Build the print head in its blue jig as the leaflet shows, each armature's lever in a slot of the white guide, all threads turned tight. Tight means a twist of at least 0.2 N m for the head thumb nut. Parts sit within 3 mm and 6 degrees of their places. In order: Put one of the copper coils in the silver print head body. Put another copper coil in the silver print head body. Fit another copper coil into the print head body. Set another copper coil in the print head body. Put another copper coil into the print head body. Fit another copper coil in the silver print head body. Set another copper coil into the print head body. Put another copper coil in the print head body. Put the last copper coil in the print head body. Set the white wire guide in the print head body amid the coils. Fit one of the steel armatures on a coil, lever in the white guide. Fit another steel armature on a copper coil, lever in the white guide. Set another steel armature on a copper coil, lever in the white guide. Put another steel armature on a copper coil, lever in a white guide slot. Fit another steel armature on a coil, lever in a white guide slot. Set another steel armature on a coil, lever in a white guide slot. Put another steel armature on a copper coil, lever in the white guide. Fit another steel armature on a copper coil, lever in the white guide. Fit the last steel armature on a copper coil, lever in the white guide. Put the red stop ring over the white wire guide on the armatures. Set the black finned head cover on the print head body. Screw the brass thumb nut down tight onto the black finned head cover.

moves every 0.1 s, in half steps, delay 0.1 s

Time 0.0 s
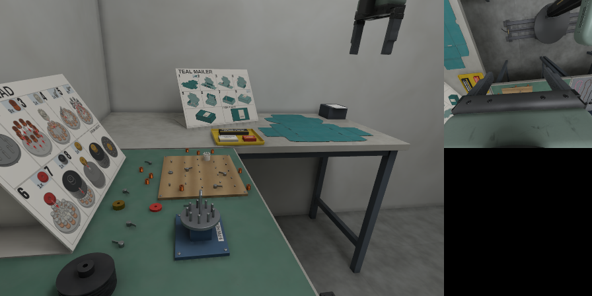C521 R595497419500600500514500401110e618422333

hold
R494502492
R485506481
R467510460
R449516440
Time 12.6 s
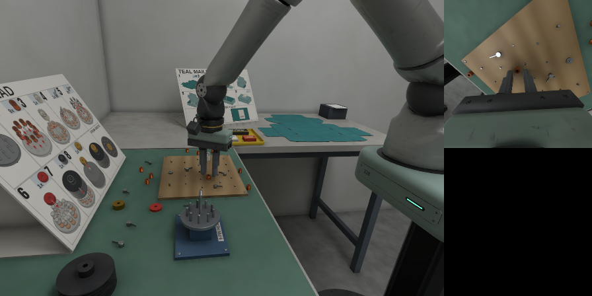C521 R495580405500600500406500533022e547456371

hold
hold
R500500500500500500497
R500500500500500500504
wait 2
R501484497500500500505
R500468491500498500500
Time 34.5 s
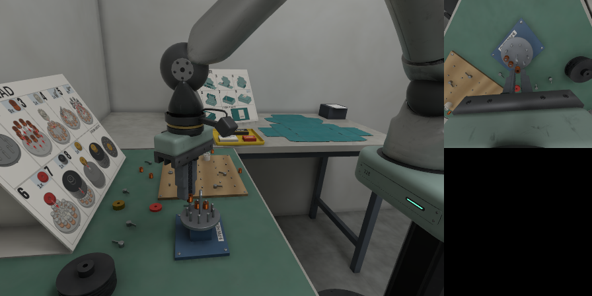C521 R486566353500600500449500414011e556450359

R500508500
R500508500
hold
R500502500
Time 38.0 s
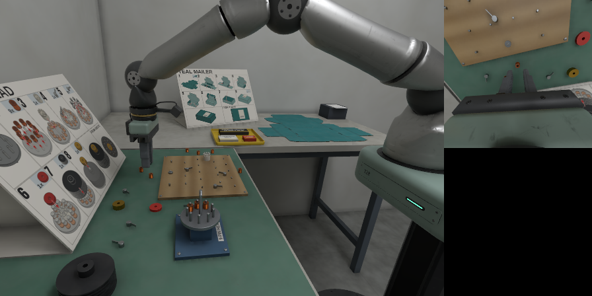C521 R452575406500600500502500400022e533478391

R501500502
hold
hold
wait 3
R499510498
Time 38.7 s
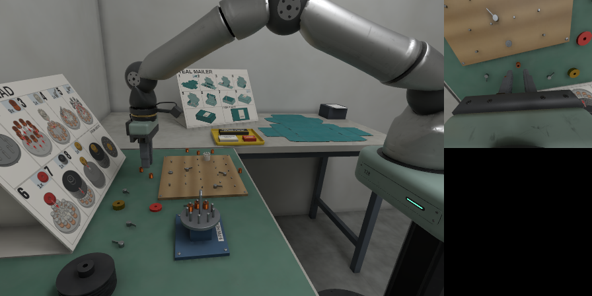C521 R452575406500600500502500400022e532478392

R499520498
R499528498
R499530498
R500524500
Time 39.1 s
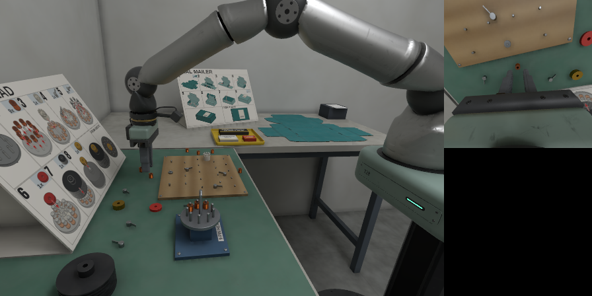C521 R452579406500600500502500400022e531480392

R500516500
hold
R500502500
R500500500500500500486
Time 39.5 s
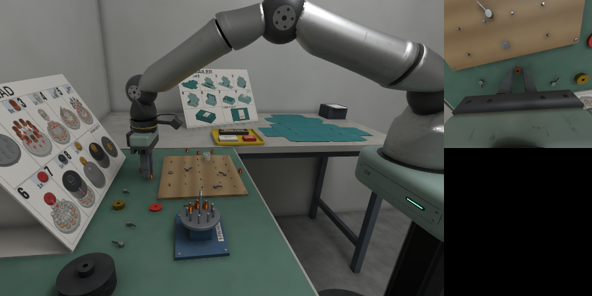C521 R452583406500600500502500400022e531482392

hold
R500500500
hold
hold
R500500500500500500497
R500500500500500500504
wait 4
R503484497500500500505
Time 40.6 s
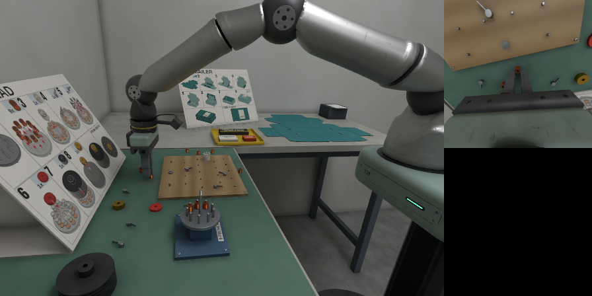C521 R452583406500600500502500400011e531483392

R506466489
R520456462500498500500
R534456434500494500500
R543460415500494500500
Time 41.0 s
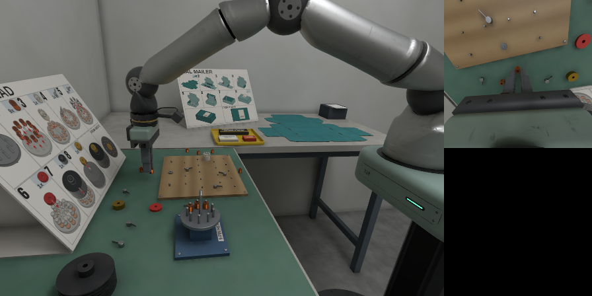C521 R454577402500600500503500400011e533476389

R548466411502494499500
R550470410502494499500
R549472408499494498500
R549478408499494498500
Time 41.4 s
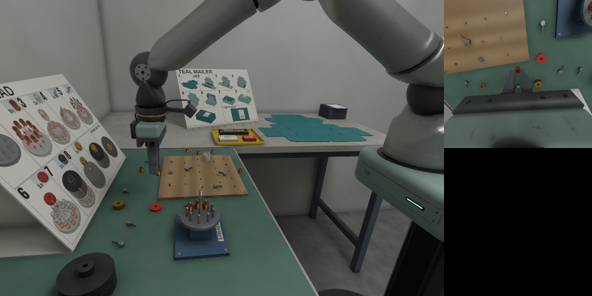C521 R464569382499600501508501400011e541462379

R551482407500494500500
R551482409500494500500
R550486412499494498500
R547496424499494498500
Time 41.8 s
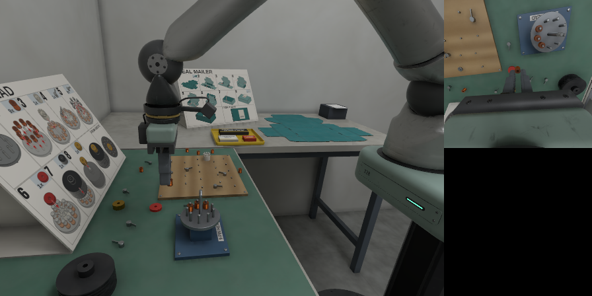C521 R475564362500600500512500401011e549454369

R541502440500496500500
R528506464
R516510482
R508508492
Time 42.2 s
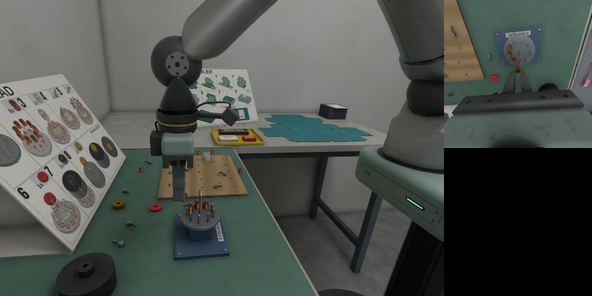C521 R484564348500600500515500401011e554450363

hold
R500502500
R500502500500498500500
R500500500
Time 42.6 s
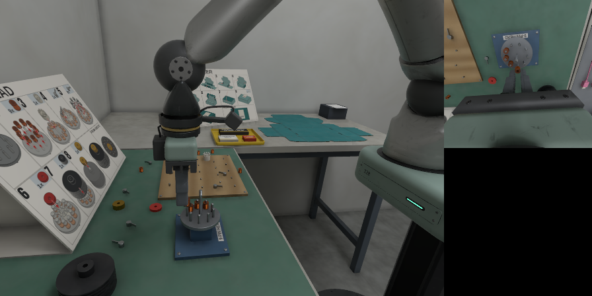C521 R485566347500600500515500401011e554450362

hold
hold
R500502500
R500504500
R500506500
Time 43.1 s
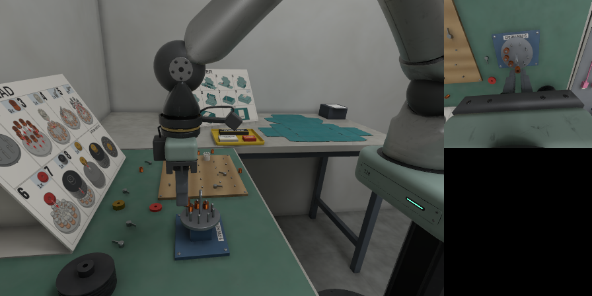C521 R485566347500600500516500401011e554451362

R500506500
R500508500
R500508500e499504492
hold
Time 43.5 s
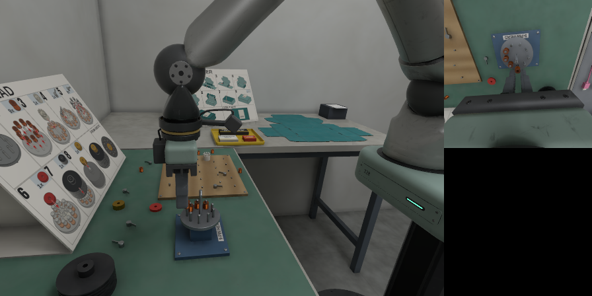C521 R485567347500600500516500401011e554451362

R500502500
hold
hold
R500504500
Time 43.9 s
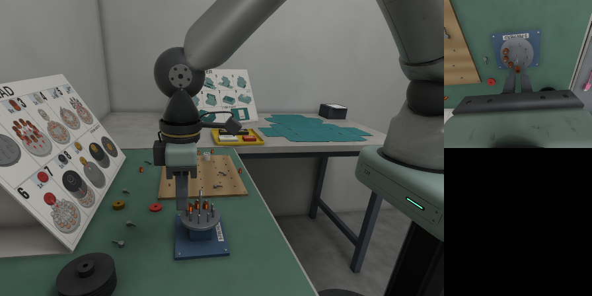C521 R485568347500600500516500401011e553452361

R500510500
R500512500
R500510500500500500510
R500504500500500500506
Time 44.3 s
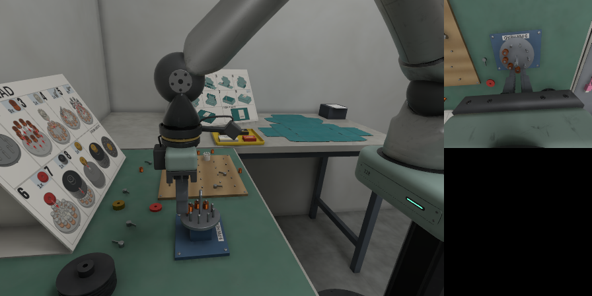C521 R485570347500600500516500401011e553452361

R500502500
hold
hold
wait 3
R500482500
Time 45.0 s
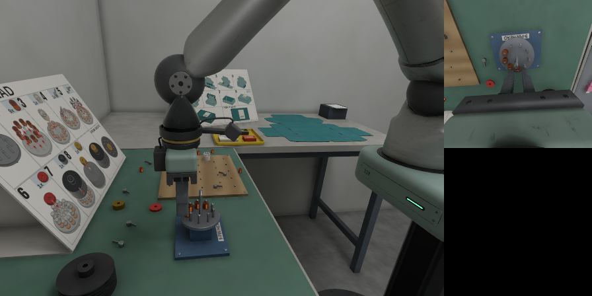C521 R485570347500600500516500401017e552453361

R502462504500500500505
R508440518
R519430538
R530440563
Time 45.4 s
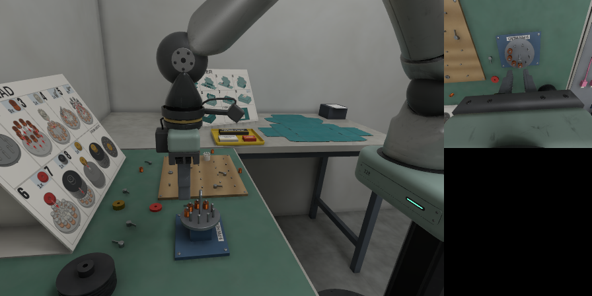C521 R486561350500600500516500401022e556448363

R539462583
R543486592
R545502596
R544512594
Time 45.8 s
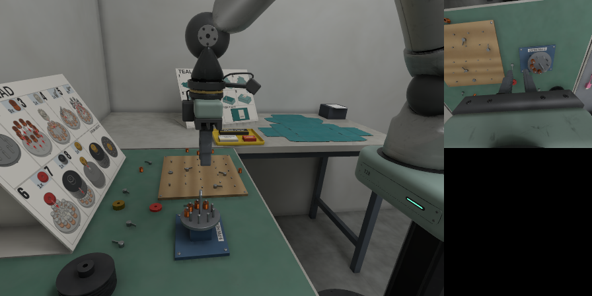C521 R495554369500600500516500401022e565439372

R544518594
R543524592
R543530592
R543534591500498500500
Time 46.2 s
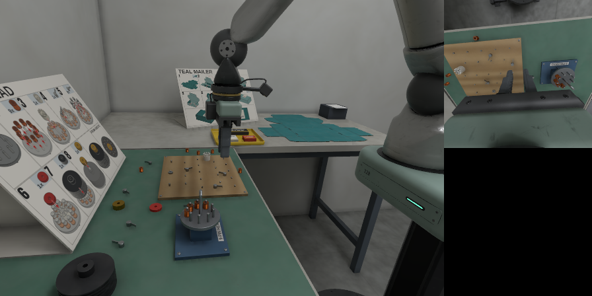C521 R505558389500600500516500401022e568435381

R542536589
R541540587
R539544583
R534542570
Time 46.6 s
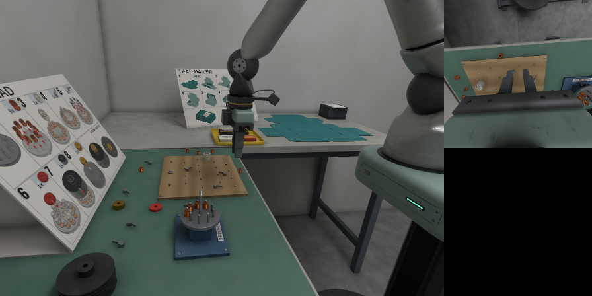C521 R515567409500600500517500401022e567436391

R526538554
R515530533
R506518517
R503510507
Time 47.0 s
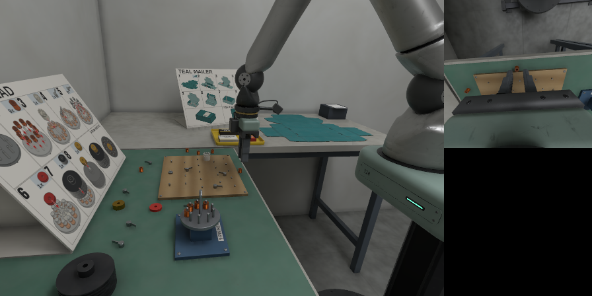C521 R519575420500600500517500402022e564439399

hold
R500502500
hold
hold
hold
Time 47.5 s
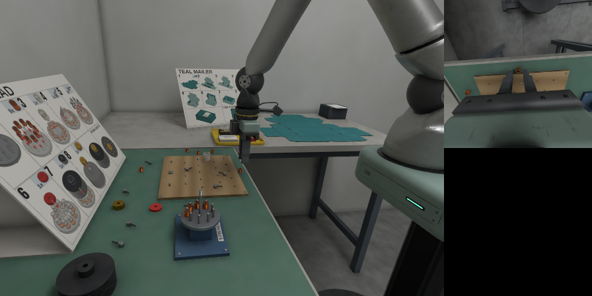C521 R520576420500600500517500401022e563440400

hold
R500508500
R500518500
R500528500
R500532500
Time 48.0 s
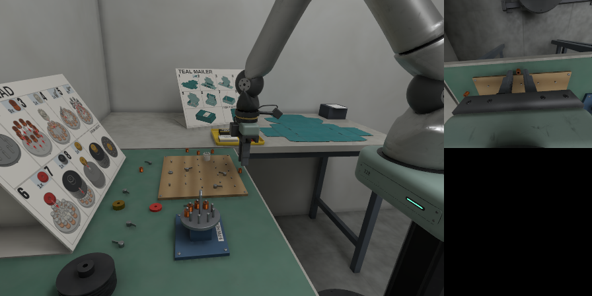C521 R520578420500600500517500401022e562441401

R500524500
R500514500
hold
R500502500
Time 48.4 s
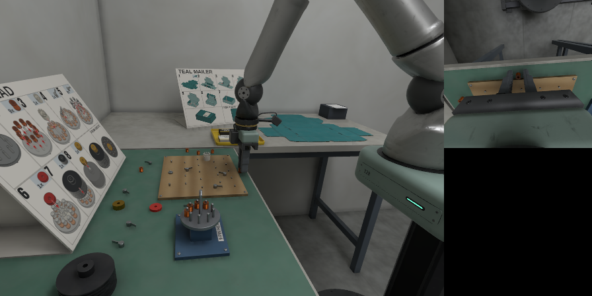C521 R520583420500600500517500401022e558444402

R500500500500500500486
hold
hold
hold
R500500500500500500497
R500500500500500500504
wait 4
R500484496500500500505
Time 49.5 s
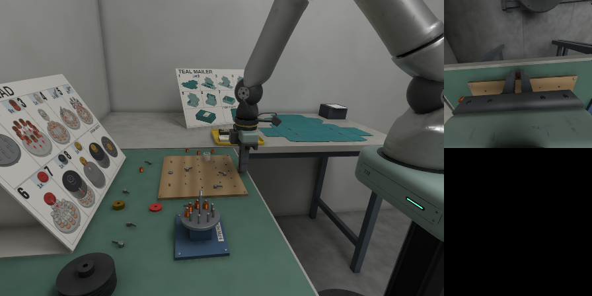C521 R520583420500600500517500401011e558444402

R496466486500498500500
R489456455500492500500
R481456423500488500500
R477462403500486500500
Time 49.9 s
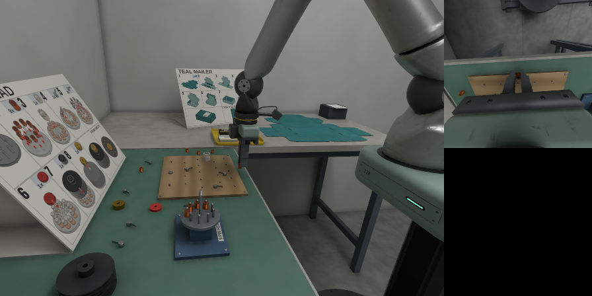C521 R518577416500600500520500402011e562440398

R475466400500486500500
R474470398499486498500
R473474396499486498500
R471478397500484500500
